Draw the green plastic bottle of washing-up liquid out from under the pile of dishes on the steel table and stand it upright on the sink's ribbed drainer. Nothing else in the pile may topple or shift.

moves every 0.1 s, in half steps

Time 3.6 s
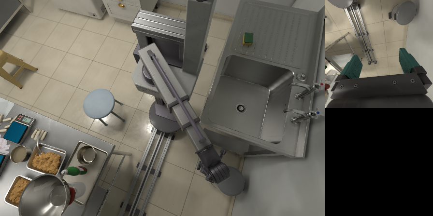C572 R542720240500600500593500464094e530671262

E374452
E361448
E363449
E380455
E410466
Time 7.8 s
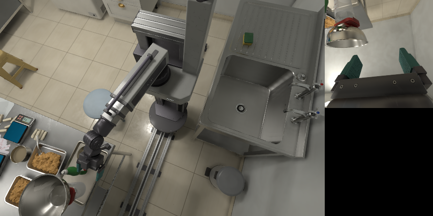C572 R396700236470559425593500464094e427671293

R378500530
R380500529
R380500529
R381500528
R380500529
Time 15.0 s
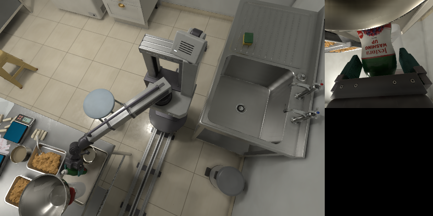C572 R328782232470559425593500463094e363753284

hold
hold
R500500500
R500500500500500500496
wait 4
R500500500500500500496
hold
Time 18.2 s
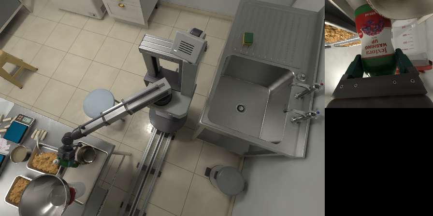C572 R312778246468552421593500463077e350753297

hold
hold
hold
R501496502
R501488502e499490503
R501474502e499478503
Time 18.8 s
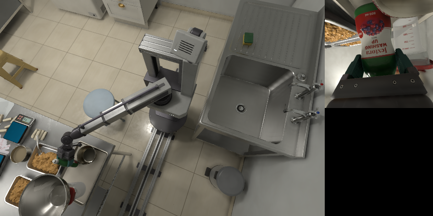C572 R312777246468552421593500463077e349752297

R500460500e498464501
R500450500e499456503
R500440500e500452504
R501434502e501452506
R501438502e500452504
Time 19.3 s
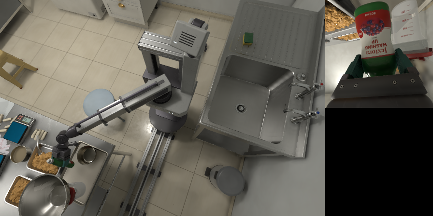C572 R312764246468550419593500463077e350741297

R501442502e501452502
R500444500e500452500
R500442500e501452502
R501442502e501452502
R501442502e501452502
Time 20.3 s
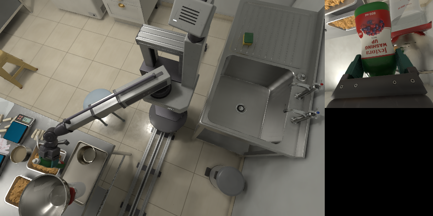C572 R312739246468550420593500463077e350716297

R501458502e499454498
R500472500e498470497
Re499488498
hold
hold
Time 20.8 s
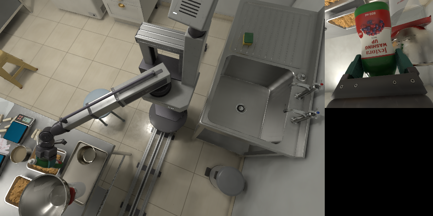C572 R312735246468552421593500463077e349710297

hold
hold
B494500500
B482500500
B465500500
B451500500
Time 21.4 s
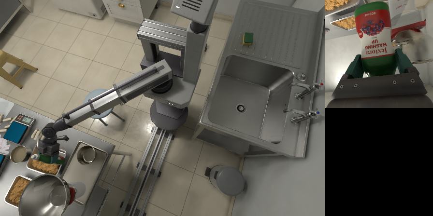C572 R315735255468552421593500463077e352710303

B443500499
B442500499
B448500500
B459500500
B473500500
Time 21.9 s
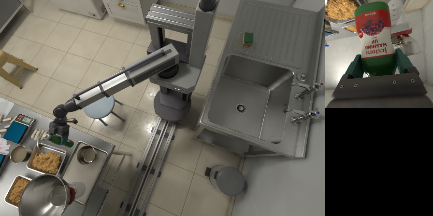C572 R325735280468552421593500463077e362710329

B488500500
B496500504
B495500511
B488500519
B481500527
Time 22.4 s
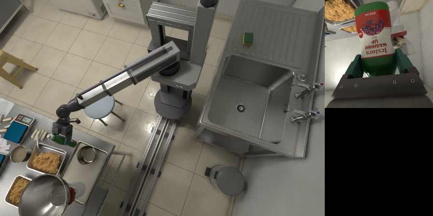C572 R331735278471552419594500466077e366710330

B475501534
B469502541
B464502547
B459504553
B454507559
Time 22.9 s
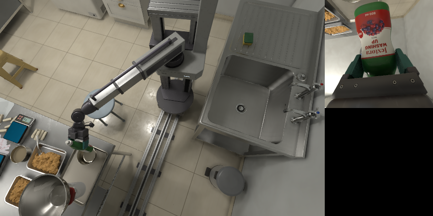C572 R363735269485552416598500482077e386710327

B449509564
B443512570
B440517573
B438522577
B436526580
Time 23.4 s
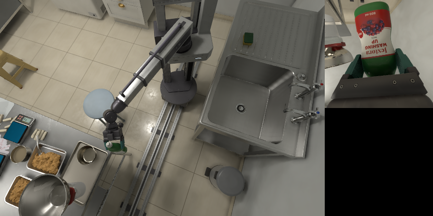C572 R422735268507552415600500508077e427710329

B434530582
B433535584
B435540585
B439544583
B441547583
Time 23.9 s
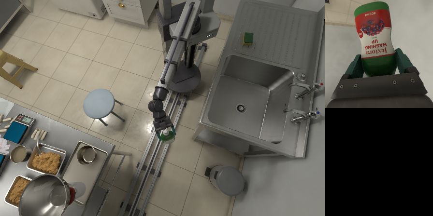C572 R498735285533552421593500538077e484710345

B445550582
B451551580
B456551577
B461551574
B466550570
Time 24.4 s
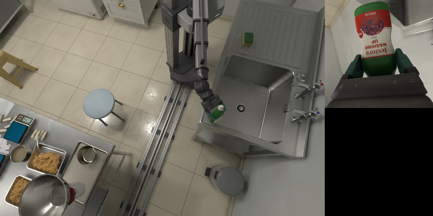C572 R572735319553552433578500562077e541710373

B471547566
B477543560
B481540555
B485535549
B489530541
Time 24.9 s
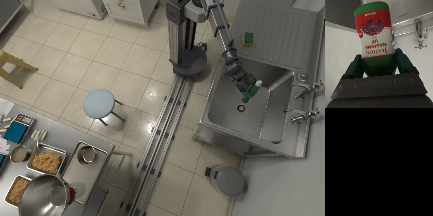C572 R623735351566552445564500577077e583710400

B492525535
B494520527
B495514520
B497509513
hold
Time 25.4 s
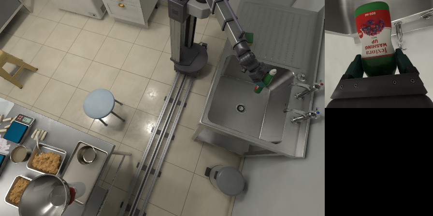C572 R642735366570552451558500582077e601710413

R500500500
hold
hold
hold
hold
hold
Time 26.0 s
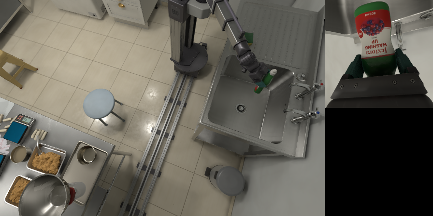C572 R642735365570552451558500582077e601710414

R503498506
R507498513
R514498525
R524498538
R533498552
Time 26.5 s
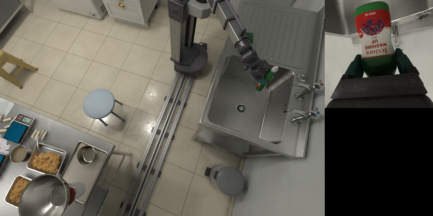C572 R646735371570552451558500582077e604710418

R540498565
R549500581
R555500589501500501500
R561502598
R564502600501498501500
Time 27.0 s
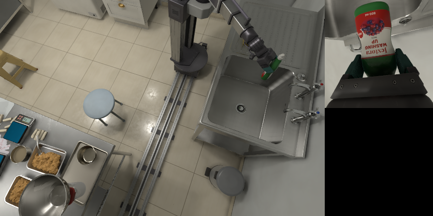C572 R659735392569553451558500581077e614710437

R562504599503498503500
R562504599
R562504602501500504500
R562502602
R561502600503500503500
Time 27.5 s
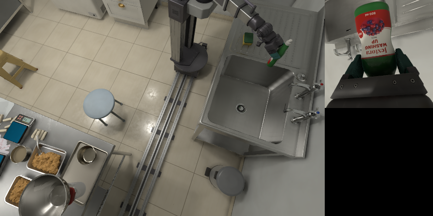C572 R675737417568555451558500581077e626710459

R561504600
R561504600501498501500
R562504602500498503500
R562502602
R562502599501500501500
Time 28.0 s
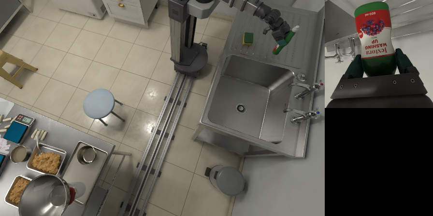C572 R691738442566558452558501582077e639710480

R559500593
R552500583
R545500574501498501500
R540500562
R533498550
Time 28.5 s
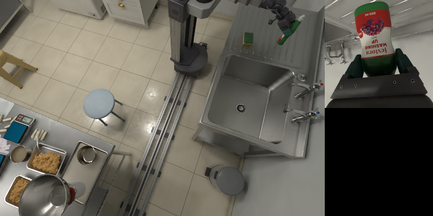C572 R703738461566559453558501582077e649709497

R525498540
R516498527
R510498516
R504498507
hold
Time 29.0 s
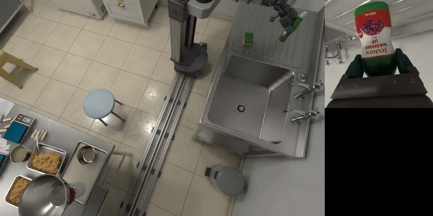C572 R706738466566559453557500582077e652709502

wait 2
R499504501e499506501
R499516501e499520501
R500534500e500534500
R500548500e501544499
R500552500e500550500
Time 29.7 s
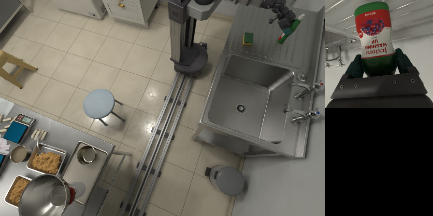C572 R706744466566559453557500582077e652715502

R499546501e499548501
R499530501e497536503
Re499516501
hold
hold
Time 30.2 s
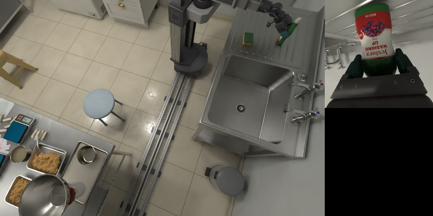C572 R706750466567557453557501582078e652722502

hold
R500508500503500503517
hold
hold
hold
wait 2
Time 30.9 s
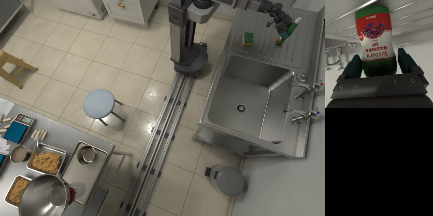C572 R706751466566559453557500582092e652722502

hold
hold
hold
R494500503
R489500508
R480500514
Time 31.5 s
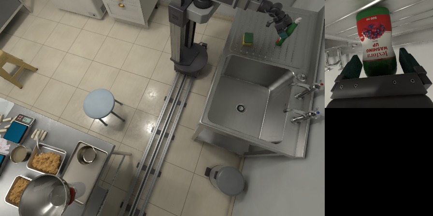C572 R705751467566559453557500582094e651722502

R473500518
R463502525
R455502534
R446500540
R445498538
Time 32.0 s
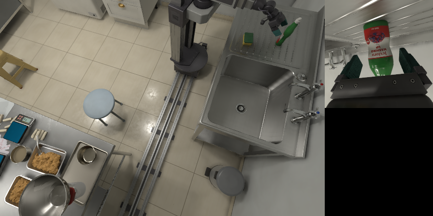C572 R695751474566559453557500582094e641722509

R450500535
R463500528500500500500
R475500520
R484500510
R493500504
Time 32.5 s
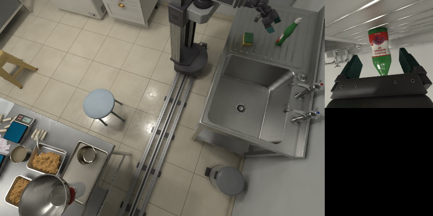C572 R686751480566558453557500582094e632722515

hold
hold
hold
hold
hold
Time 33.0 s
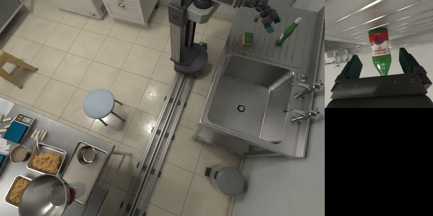C572 R686751480566558453557500582094e632722515

hold
hold
hold
hold
hold
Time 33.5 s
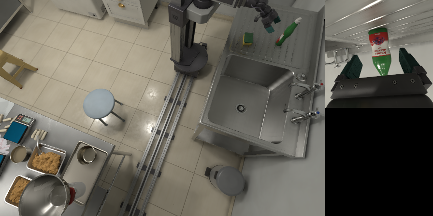C572 R686751480566558453557500582094e632722515

done
